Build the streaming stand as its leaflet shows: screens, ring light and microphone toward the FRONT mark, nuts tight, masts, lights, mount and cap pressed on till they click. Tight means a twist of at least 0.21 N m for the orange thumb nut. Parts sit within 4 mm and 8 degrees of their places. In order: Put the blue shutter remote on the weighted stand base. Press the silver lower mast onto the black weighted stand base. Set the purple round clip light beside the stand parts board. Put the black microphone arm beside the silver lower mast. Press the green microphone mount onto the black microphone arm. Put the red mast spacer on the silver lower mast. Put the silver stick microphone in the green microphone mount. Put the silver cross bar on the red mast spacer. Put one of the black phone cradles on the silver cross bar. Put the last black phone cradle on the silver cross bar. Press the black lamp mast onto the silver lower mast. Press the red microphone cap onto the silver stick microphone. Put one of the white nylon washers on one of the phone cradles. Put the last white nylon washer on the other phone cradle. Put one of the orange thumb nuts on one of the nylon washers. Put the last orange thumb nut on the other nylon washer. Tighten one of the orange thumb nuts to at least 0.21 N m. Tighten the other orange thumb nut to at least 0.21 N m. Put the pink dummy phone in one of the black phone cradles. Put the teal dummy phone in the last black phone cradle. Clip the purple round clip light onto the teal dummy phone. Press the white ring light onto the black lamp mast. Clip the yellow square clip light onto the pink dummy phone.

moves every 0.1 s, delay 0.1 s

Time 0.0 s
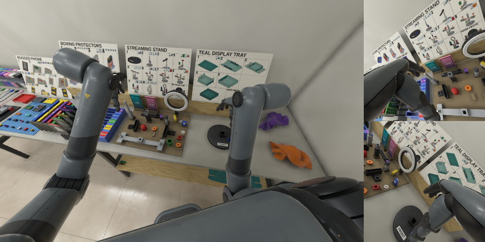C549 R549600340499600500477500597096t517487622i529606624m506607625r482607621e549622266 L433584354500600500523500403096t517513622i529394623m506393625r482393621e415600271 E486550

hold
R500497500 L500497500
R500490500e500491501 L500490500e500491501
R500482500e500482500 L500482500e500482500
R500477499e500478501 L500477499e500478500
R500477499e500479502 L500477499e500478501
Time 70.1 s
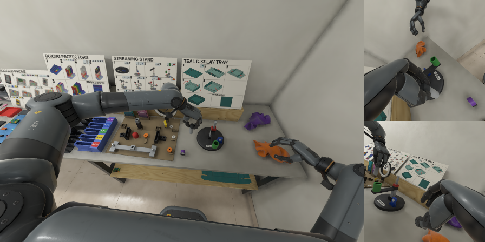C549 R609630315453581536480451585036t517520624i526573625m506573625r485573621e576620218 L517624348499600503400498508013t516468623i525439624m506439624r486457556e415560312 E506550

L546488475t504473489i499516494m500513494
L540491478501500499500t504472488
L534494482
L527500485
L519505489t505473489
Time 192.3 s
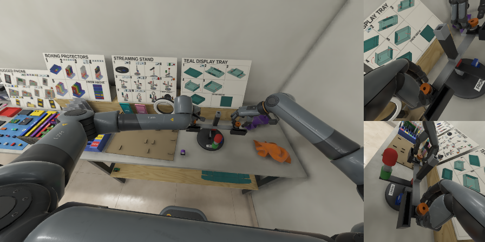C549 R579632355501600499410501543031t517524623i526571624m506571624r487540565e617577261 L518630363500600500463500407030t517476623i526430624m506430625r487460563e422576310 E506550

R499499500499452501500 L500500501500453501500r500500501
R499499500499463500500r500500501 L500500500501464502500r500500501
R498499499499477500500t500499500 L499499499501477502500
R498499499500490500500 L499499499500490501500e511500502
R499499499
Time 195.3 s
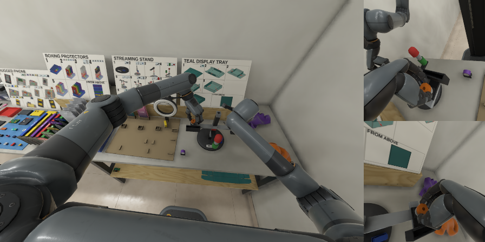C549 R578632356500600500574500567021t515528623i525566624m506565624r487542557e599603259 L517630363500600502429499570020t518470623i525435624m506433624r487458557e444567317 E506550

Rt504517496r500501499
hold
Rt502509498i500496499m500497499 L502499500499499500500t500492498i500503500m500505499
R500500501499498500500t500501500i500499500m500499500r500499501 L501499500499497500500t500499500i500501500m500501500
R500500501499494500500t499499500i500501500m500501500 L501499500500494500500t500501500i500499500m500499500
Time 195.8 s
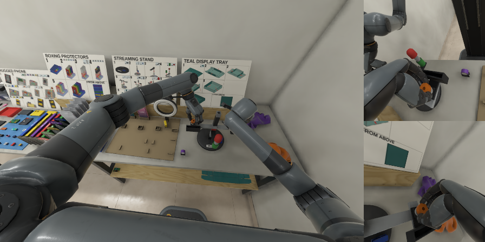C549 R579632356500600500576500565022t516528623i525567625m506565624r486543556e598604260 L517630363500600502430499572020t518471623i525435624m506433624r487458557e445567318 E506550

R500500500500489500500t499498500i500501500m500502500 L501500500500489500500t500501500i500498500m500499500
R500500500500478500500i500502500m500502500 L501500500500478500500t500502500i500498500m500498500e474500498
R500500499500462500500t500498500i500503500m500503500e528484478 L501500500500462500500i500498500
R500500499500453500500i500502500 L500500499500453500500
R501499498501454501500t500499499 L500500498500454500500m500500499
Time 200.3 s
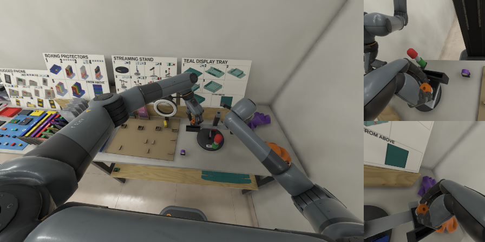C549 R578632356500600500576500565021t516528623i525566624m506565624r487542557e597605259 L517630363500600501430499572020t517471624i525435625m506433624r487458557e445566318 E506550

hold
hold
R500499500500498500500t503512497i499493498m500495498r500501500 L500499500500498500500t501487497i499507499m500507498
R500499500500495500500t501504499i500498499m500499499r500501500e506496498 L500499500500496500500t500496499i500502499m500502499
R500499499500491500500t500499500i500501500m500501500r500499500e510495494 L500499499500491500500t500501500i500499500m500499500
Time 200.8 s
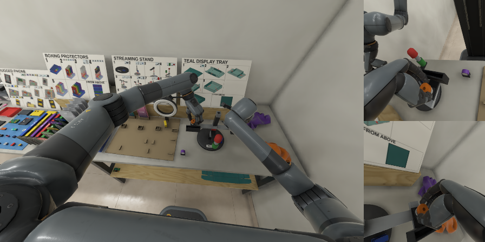C549 R578632356500600499575500567021t516528623i525566624m506565624r486542557e597604260 L517630363500600501429499570021t517471624i525435625m506433624r487458557e445566318 E506550

R500500499500484500500t499499500i500501500m500501500r500499500 L500499499500484500500t500501500i500499500m500499500e480497500
R500499500500469500500t499498500i500501500m500502500 L500499500500469500500t500501500i500498500m500498500
R500499499500455501500t499498500i500502500m500503500 L500500500500456500500t500502500i500498500m500498500
R500499498501453501500t500498500 L500501499500454500500t501503500i500497500m500497500
R500499499501456501500 L500500499501457500500m500499500e467486493
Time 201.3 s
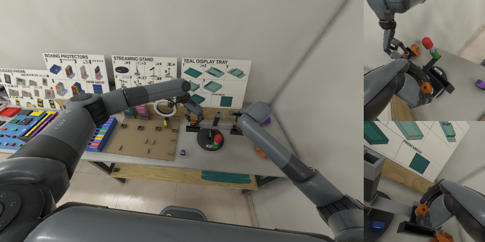C549 R578632355500600498528501596028t516525623i526569625m506568624r487542557e607599252 L517630363498600501403498523027t517475624i525431625m506430625r487458557e430565316 E506550

R501500499500459501500 L500501499501460499500t500502500
R502500500500461501500 L501501499500462499500r500501504e482500493
R501500500500462501500r500500501 L501500499500463499500r500502506
R501500500500460500500t500499500m500501500r500499505 L501500500501461500500r500502507
R502500500500457500500r500498506 L501501500501457500500r500501505
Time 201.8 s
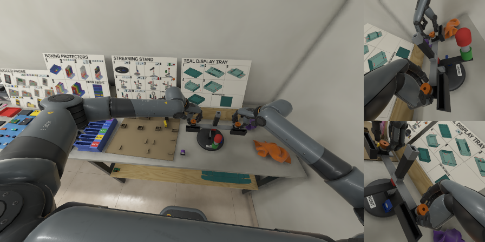C549 R578632355500600499453501588029t516524623i526570625m506569624r487542557e617586249 L517630363499600501413499450031t517477624i526429625m506430625r487460562e417563312 E506550

R502500500499454501500t501499500r500498506 L501501500501454500500r500500504
R500500500499450501500i500501500r500500505 L500501501501451500500
R499500501499447501500 L500501502501448500500
R499499501499446501500 L500500502501447501500e538519504
R499499500499450501500r500500501 L500499501501451501500
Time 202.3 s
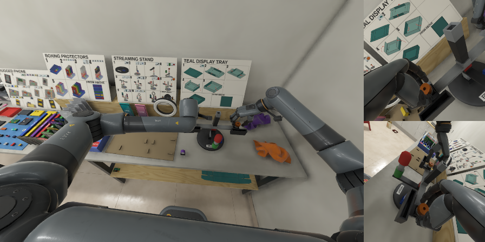C549 R579632355500600499401500515031t517523623i526571625m506570624r487540565e614580265 L518630363501600500487500401031t517477624i526429625m506430625r487460567e424577310 E506550

R499499499499461500500r500500501 L500500500501462501500
R499499499499474500500 L500500499500475502500
R499499499499487500500 L499500499500488502500
hold
hold
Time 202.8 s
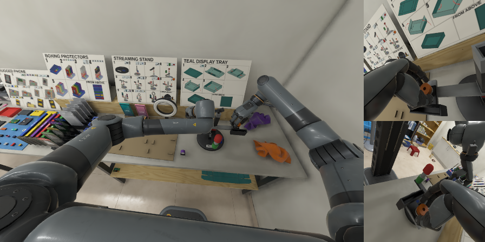C549 R579632355499600499407499463031t517523623i526571625m506570624r487540566e604577281 L518630363500600501537501407031t517477624i526429625m506430625r487460567e439583311 E506550

L500500500500500500500
R500500500500502499500t500504500i500496500m500496500 L500500500500501500500t500495500i499506500m500504500
R500500500500505499500t500509500i499490500m500490500 L500500500500505500500t500494500i499507500m500505500
R500500500500514500500t500503500i500499500m500499500 L500500500500515500500i499507500m500505500e486493502
R500500500500531500500t501508498i500497499m500497498r500500498 L500500500500534500500t500500499i500502500m500505500
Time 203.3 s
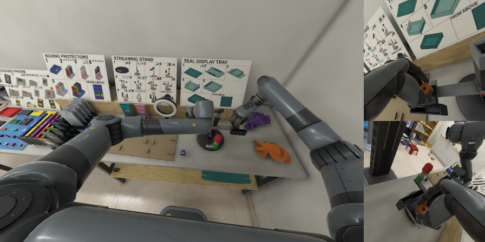C549 R579632355500600499405500469023t517527624i525566625m506566625r487540566e604577281 L518630363500600501531501405024t517474624i525434625m506433625r487460567e438583311 E506550

R500500499500543500500t502515496i500495498m500494497r500500497 L499500499499548500500t500493498i500505498m500502499
R500499499501547500500t502516495i499492498m500492497 L499500498499553500500t501485496i499508497m500504498r500500497e459480497
R500499499501548500500t502516495i499491497m500491497r500500497 L499500499500554500500t501479494i499511497m500506497
R500500499501548500500r500500497 L499499499500555499500m500507497r500500497
R499500500501545501500t502515496 L499499500499552499500i499511497r500500497e486462505
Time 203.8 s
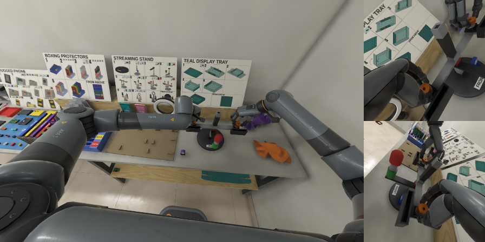C549 R579632355501600498413502549021t517529623i525567624m506566624r487540563e615581262 L518631362498600501443500418021t517473623i525435625m506435624r487460564e420573310 E506550

R499499500501539501500i499491498r500500497 L498499501500544499500r500500497
R500500500501533500500 L499498502500538499500r500500497
R500500500501531500500 L499499501499536500500
R499500500500532500500r500501498 L499498501500535500500t502482495r500500497
R499500501500532500500 L500498501500536500500e518516504
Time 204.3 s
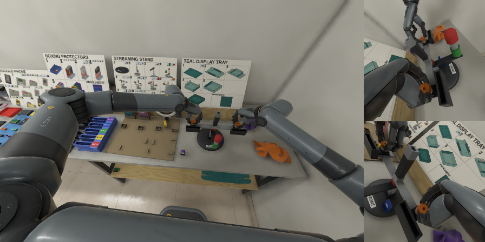C549 R578632355500600499465501594021t517529623i525566624m506566624r487541559e618583250 L517631363498600502401499483021t516472623i525435625m506434624r487460560e420559314 E506550

R499500501501534500500 L499499501499539500500e525526503
R499500501500540500500t502516495r500501499 L499499501499546500500r500499499
R499500501500545500500 L500499500499548500500
R500500501500548499500 L500499500499540500500
R500500501500544499500 L500499499499527500500t503482495m500508497r500499499
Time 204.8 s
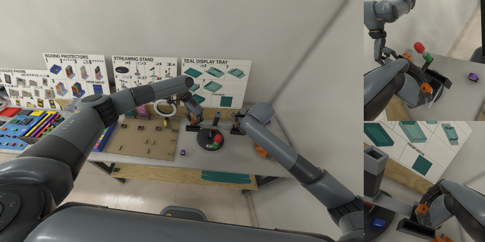C549 R578632355499600499539501592021t516529623i525566624m506566624r487542557e610595251 L517631363500600502419499559021t516472623i525435625m506434624r487459558e436566317 E506550

R499500501500535499500 L500499499499513500500
R499499500499523499500
R500499500499511500500
R500500500
hold
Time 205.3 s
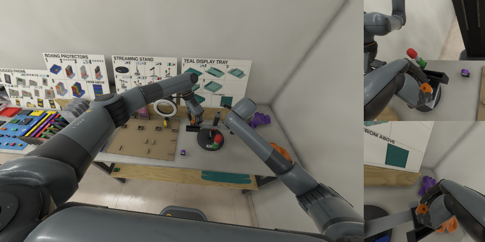C549 R578632356500600500576501565021t516529623i525566624m506566624r487542557e599603260 L517631363500600501431499572021t517472623i525435625m506434624r487458557e446566317 E506550

hold
L500499500
Rt503514496i499493498m500493498r500501499 Lt501484496i499510497m500506498r500499500
R500499500500498499500t501506498i500497499m500497499r500500499 L500499500501499500500t501493499i500504499m500503499
R500499500500496499500t500499500i500501500m500501500r500499500 L500499500501496500500t500501500i500499500m500499500r500501500
R499499499500492500500t500499500r500499501 L500499500500492500500t500501500i500499500m500499500r500501500
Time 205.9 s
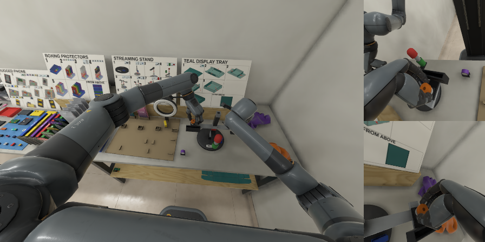C549 R578632356500600499575500566022t516528623i525566624m506566624r486543556e599602260 L517630363499600502430498571022t517473624i525434625m506434624r486457557e445566317 E506550

R499499499500486501500t500499500i500502500m500502500e512494491 L500499500500486500500t500502500i500498500m500498500
R500500499500472500500t500498500i500502500m500502500 L500500500500472500500t500502500i500498500m500498500e466498496
R500500499500457500500 L500501499500458500500t500503500i500497500m500497500
R501499499500453500500 L499500498500454500500t500502500i500497500m500498500
R501499499501456501500t499500500 L500500498500457499500
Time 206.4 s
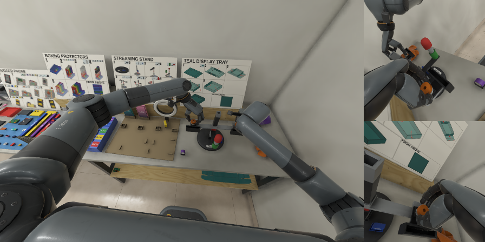C549 R578632356501600499532501595028t517524623i526569624m506569624r487542557e608597253 L517630363498600501404498527030t517476624i526430625m506430625r487458557e431566316 E506550

R501499499500458501500 L501501499501460499500
R501500500500459501500t500499500i500501500m500501500r500499504 L501501499500461499500r500501505e479503491
R501500500500460501500r500499505 L502500499500462499500i500500499e485520488
R502500499500459500500r500499505 L501500500501459499500r500501505
R502499500500456500500r500500504 L501501500501455500500r500500505
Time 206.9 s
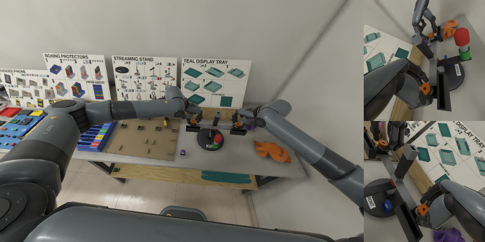C549 R578632355501600499454502589030t516524623i526570624m506570624r487541561e618584249 L517630363499600500412499452031t517477624i526429625m506430625r487459561e417567311 E506550

R501499501499452501500r500500504 L501501500501453500500r500500505
R501500501499448501500 L501501500501450500500
R500500500499446501500 L501501501501448501500
R499500500499446501500 L501501502501448501500e539519503
R499499500499451501500 L501500501501452501500
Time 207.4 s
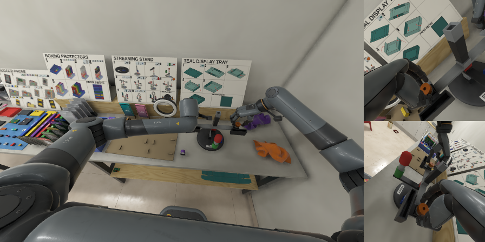C549 R579632355501600499401501514030t516524623i526570624m506570624r487541566e614579266 L518631363500600500486500401031t517477624i526429624m506430625r487459566e425582308 E506550

R499499500499461500500 L500499500500462501500
R499499499499473500500r500499501 L500500499500475501500
R499499499499487500500 L499500499500488501500
hold
hold
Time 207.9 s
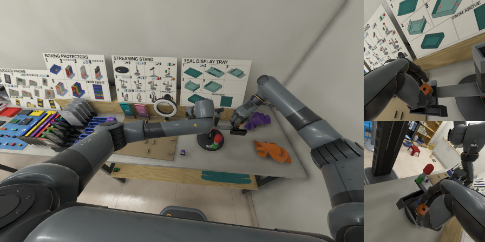C549 R579631355499600499407499463030t516524623i526570624m506570624r487540567e604576281 L518630363501600501536500407031t517477624i526429624m506430625r487459566e440587308 E506550

hold
R500501500500504499500t500504500i500496500m500496500 L500501500500504501500t500495500i500504500m500504500
R500501499500511499500t500509500i499491500m500495500 L500501499500511501500i499509500m500505500e490495502
R500500499500526500500t500506500i500496500m500495500 L500500499500528500500t500495500i499510500m500505500
R499499499500540500500t501498500i500501500m500498500 L499500499500545500500t500501500i500505500m500501500
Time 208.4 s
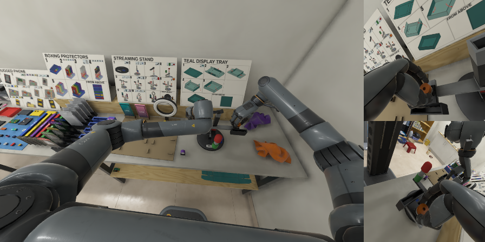C549 R579632355501600499403500475024t516527624i525566625m506567625r487540567e605577279 L518630363499600501523501403023t517474624i525435625m506433625r487459566e438586308 E506550

R499499499501546500500t502505499i500497499m500497499r500500499 L498500498500552500500t500497499i500500499m500501499e456481498
R500499500501548500500t503513496i499493498m500494497r500500497 L498500498499554499500t500489497i500503498m500504498r500500498
R501500500501548501500t502518495i499491498m500491497 L498500499499554499500t500482495i499507498m500508497r500500497
R501500500501547501500m500490496r500500497 L499499501500553499500t500482495i499510498m500509497
R500499500501543500500i499491498r500500497 L499499501500548499500r500500497
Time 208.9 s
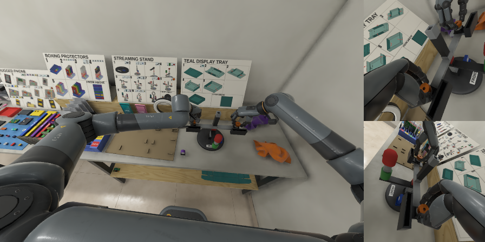C549 R579632355500600498419501559021t517529623i525565624m506567625r487540564e617579259 L518631362498600501431499427020t518472623i525435624m506434624r487459564e419576308 E506550

R500499501501538500500t501515496m500489496r500500497 L498499502500542499500i499509497r500500497
R500500501501535500500r500500497 L498499502499540500500
R500500501501535500500m500490496r500500497 L498498502499540500500r500500497
R500500501501536500500 L499498502500540500500
R500500501500539500500r500501498 L499499501500544500500
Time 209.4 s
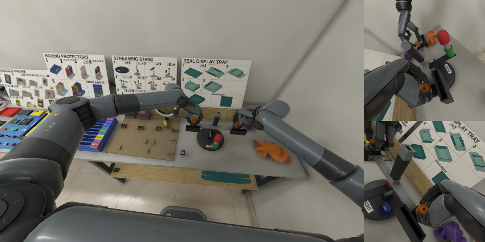C549 R578632355500600499478501598020t517529623i525565625m506566625r487540560e619583249 L517631363499600502400499499020t517471623i525435624m506434625r487459560e421565313 E506550

R500500501500543500500 L499499501499549500500r500499498
R501500502500547499500 L500499501499546500500
R501500502500548499500r500501499 L500499500499536500500
R501500501500541499500e475517524 L500499499499522500500r500499498
R500500500500531499500 L501499499499509500500
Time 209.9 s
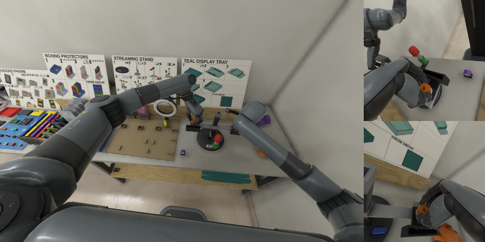C549 R578632356499600499559501581020t517528623i525564624m506566624r487541558e607597255 L517631363500600502428499569020t517471623i525436624m506434625r487458558e442567317 E506550

R500499500500519499500t501517495i500493498m500491497r500501499
R500499500500508499500t501514496i500495498m500493497
Rt501511497i500496499m500494498r500501499
hold
Lt501485496
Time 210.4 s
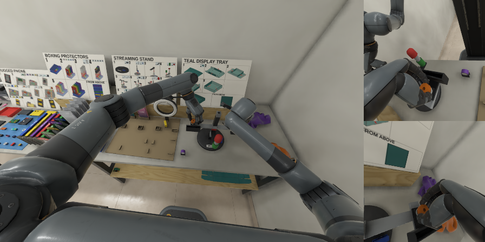C549 R578632356500600500576500564021t516528623i525564624m506566625r486543556e601600261 L517630363500600501430499572020t517471623i525436624m506434625r486458556e445567317 E506550

R500500500500498500500t500505499i500498499m500497499 Lt500493498i500504499m500504498
R500500499500497500500t500499500i500500499m500500499 L500499500500498500500t500501500i500499500m500499500e496495500
R500499499500493500500i500501500m500501500 L500499500501493500500e490497501
R500499499500487500500t500499500i500502500m500502500 L500499500500487500500t500501500i500498500m500498500
R501499499500475500500t500499500i500503500m500503500 L500500499500475500500t500501500i500498500m500498500
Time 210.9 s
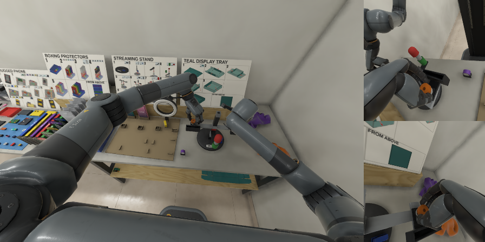C549 R578632356500600499571500571024t516526623i525565624m506567625r486543556e602600260 L517630363499600502425498566024t517474623i525434624m506433625r486458556e443566317 E506550

R501500500500459500500t499497500i500503500m500503500e528480476 L500500499500460500500t500503500i500497500m500497500
R501499499500452500500 L500500499500454500500i500497500
R501499498500453501500 L500500499500456500500t500502500
R501499499500456501500i500501500 L501501499501458499500i500499500r500500501
R501499500500457501500r500500501 L501502499501459499500r500501505e477502491
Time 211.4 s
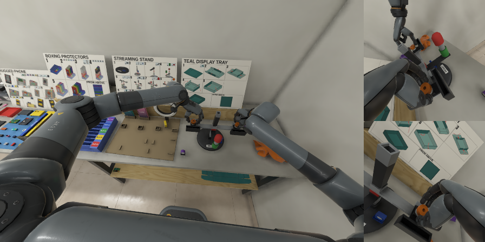C549 R578632355501600498501502600030t516523623i525568624m506570625r486543556e615590250 L517631363498600501400498497030t517476623i526430625m506429625r486458556e424565314 E506550

R501500500500458501500 L501501499500460499500e484519488
R501500500500458501500t501500500i500501500r500499503 L501500499500459499500r500501505
R502499500500456501500r500498506 L501500500501457500500t500501500i500499500r500501505
R502499500500453501500r500498507 L502500500501455500500r500501505
R500499500500449501500 L502501501501452500500
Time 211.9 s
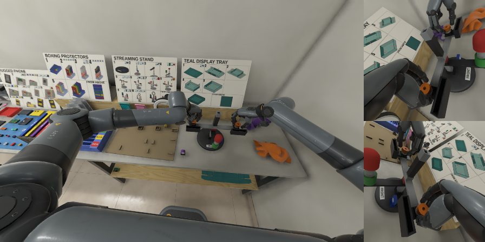C549 R579632355501600498427502568031t516523623i526570624m506571625r487541561e621577254 L518630363499600500432499427031t517477623i526430625m506429625r487459564e417573309 E506550

R499499501500446501500 L501501501501449500500r500500502
R499499501499446501500r500500502 L500501501501448501500
R499499500499449501500 L500500501501451501500e541516502
R499499500499459500500 L500499500501461501500
R499499500499472500500 L500499500501473501500
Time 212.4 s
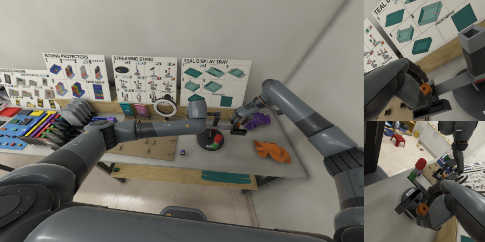C549 R579632355500600499402499479031t517523623i526570624m506571625r487541566e609576275 L518631363501600501517500401031t517477623i526429625m506429625r487460566e433586308 E506550

R499499499499486500500r500500501 L500499499500486501500
hold
hold
L499501500
R499500500500501500500t500504500i500497500m500496500 L499501501500501501500t500497500i500504500m500504500
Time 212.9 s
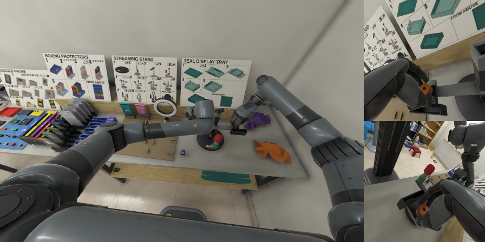C549 R580632355500600498408499461031t517523623i526570624m506571625r487541567e604575282 L518630363500600501535501406031t517477623i526429625m506429625r487460566e440588308 E506550

R499500500500505500500t500505500i499492500m500495500 L499500501500505501500t500491500i499509500m500505500
R500500500500513500500i499491500m500495500 L499500500500514500500t500490500i499507500m500505500
R499499500501529499500t500499500i500499500m500494500 L499500499500532500500t500501500i500505500m500505500e469491500
R500500500501542499500t501501500i500499500m500499500 L499500499500546500500t501497499i500502499m500503499
R500500500500547500500t501509498i500497499m500496498r500500499 L499500499500552500500t501489496i500505498m500506497r500500498e457479499
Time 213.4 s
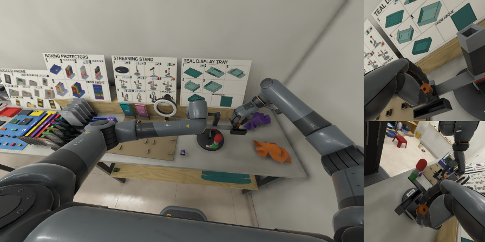C549 R579632355501600499400501492024t516525624i525565625m506566626r487541567e608576276 L518631363499600501500501400023t517475624i525436625m506434625r487460566e433586308 E506550

R501500500500548501500t502516496i499493498m500493496r500500497 L499501499499554499500t501480494i500507497m500506496r500500497
R501500500501549500500t502518495i499491498m500490496 L499500500499554499500m500507497
R501500500501547500500i499491497r500500497 L499499500500552499500t500483495i499508498m500508497r500500497e483465507
R500500500501541501500m500489496r500500497 L498499501500547499500r500500497
R500500500501537501500r500500497e502511479 L498499502500541500500
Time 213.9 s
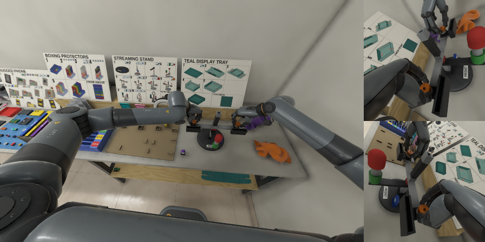C549 R578632355500600498432502573020t517529623i525564624m506567625r487541563e620577256 L518631362498600501416499446020t518471623i525435624m506434624r487459563e417572310 E506550

R501500500501536500500t501516495r500500497 L498499502500539500500t499484495i499509497r500500497
R501500500501536499500r500500497e492522489 L498499502499539500500
R500499501501536499500 L499499501499540500500
R501500501500540500500r500501498 L499499501499545500500t500485496m500510497r500499498
R501500501500545500500 L499499501499550500500
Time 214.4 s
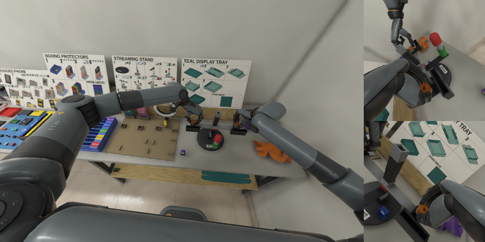C549 R578632355499600499495501600020t518529623i525564624m506566625r487541559e617586249 L517631363499600502402498519020t517471623i525435624m506433624r487459559e425565314 E506550

R501500501500547499500 L499499500499544500500
R501500502500547499500r500501498 L500499499499533500500r500499499
R500500501500540499500e477514524 L500499499500519500500
R500499500500529499500e486504521 L500499499500507501500t500489497i500507498m500508497r500499499
R500499499500516499500 Li500506499m500507498
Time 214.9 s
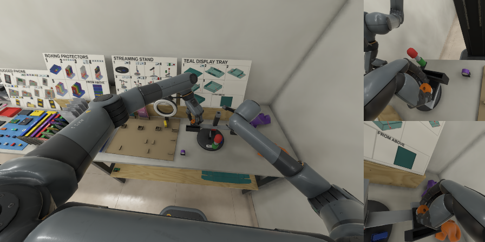C549 R578632356500600499570501572020t517528623i525563624m506566625r486542556e604599258 L517631363500600502431499572020t517471623i525436624m506434625r487458557e445567317 E506550

R500499499500506500500
R500499500500501500500
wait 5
R501498499
hold
hold
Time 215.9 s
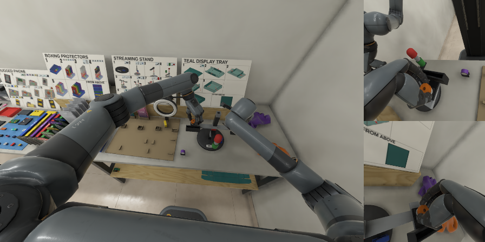C549 R578632356500600499576500565020t517528623i525563624m506566625r486542556e602599261 L517631363499600501431498572021t517472623i525435625m506433625r486457557e445566317 E506550

R500499499500498500500t500515496i500494498m500492497 L500498499500498500500t500491498i500505499m500506498
R500499499500496500500t500506499i500497500m500497499 L500498499500496500500t500496499i500502499m500503499
R500499499500491500500t500499500i500501500m500501500 L500499499500491500500t500501500i500499500m500499500
R500498499500483500500t500499500i500501500 L500499499500484500500m500499500e479499498
R500499499500468500500t500499500i500502500m500502500 L500499500501469500500t500501500i500498500m500498500
